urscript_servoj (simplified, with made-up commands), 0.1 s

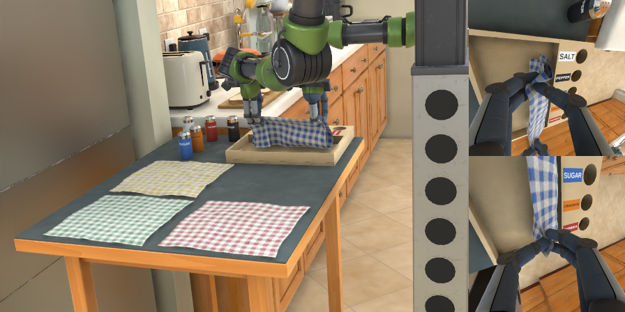R joints -5 -38 128 16 -89 96, 222 -234 101, 0 -41 -91, 0 -91 41, 0, tips 0 -3 141, 12 6 144, -12 8 143. L joints -44 11 78 56 -51 112, 405 -248 108, 1 -40 -92, -1 -92 40, 0, tips 0 -11 138, 12 -20 145, -12 -18 145. Torso joints 807. Base. Camera -188 1393 525, 37 -88 -29, -93 -36 -9
right: servoj([-0.0952, -0.6598, 2.2372, 0.2781, -1.5514, 1.6686])
right: rq_move(255)
right: set_thumb([0.000, -0.003, 0.141])
right: set_index([0.012, 0.006, 0.144])
right: set_middle([-0.012, 0.008, 0.143])
left: servoj([-0.7721, 0.1931, 1.3590, 0.9764, -0.8831, 1.9511])
left: rq_move(255)
left: set_thumb([0.000, -0.011, 0.138])
left: set_index([0.012, -0.020, 0.145])
left: set_middle([-0.012, -0.018, 0.145])
set_torso([0.807])
set_base([0.000, 0.000, 0.0000])

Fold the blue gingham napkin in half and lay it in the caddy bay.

right: servoj([-0.1532, -0.6551, 2.2031, 0.3033, -1.5037, 1.7147])
right: set_thumb([0.000, 0.019, 0.126])
right: set_index([0.012, -0.014, 0.133])
right: set_middle([-0.012, -0.009, 0.135])
left: servoj([-0.7546, 0.1767, 1.3534, 0.9792, -0.8918, 1.9278])
left: set_thumb([0.000, -0.028, 0.125])
left: set_index([0.012, 0.002, 0.137])
left: set_middle([-0.012, 0.001, 0.137])
